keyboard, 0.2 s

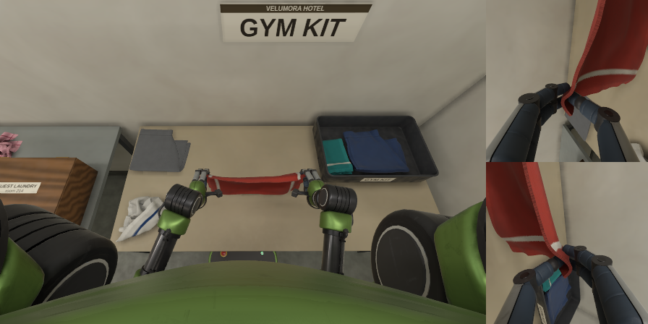R 234 716 299, -7 55 84, 0 -84 55, 0, tips 0 -7 145, 12 2 147, -12 3 147. L -144 718 298, 6 54 84, 1 84 -54, 0, tips 0 6 145, 12 -4 146, -12 -4 147. Base. Head 0 64. Camera 1028, 0 90 44, 100 0 0

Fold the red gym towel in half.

-
